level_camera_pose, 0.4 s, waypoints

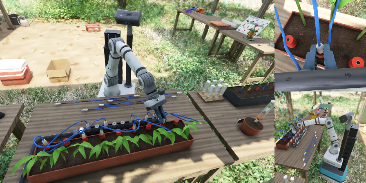R 172 580 478, 43 70 -57, -79 -1 -61, 12. Base. Camera 726, 4 64 77, 100 -6 0
R543645369543570443421499439012 B500500500

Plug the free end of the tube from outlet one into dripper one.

R543645370544570443421499438028
